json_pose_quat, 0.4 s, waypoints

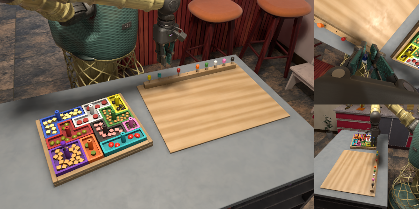R 555 -118 169, -2 1 -100, -19 -98 -1, 14. Base. Camera 1127 -778 748, -49 53 -69, 73 69 2
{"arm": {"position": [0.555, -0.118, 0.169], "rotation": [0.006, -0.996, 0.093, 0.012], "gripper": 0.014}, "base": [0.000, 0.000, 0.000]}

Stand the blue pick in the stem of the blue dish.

{"arm": {"position": [0.513, -0.266, 0.169], "rotation": [-0.003, -0.999, 0.036, 0.009], "gripper": 0.006}}
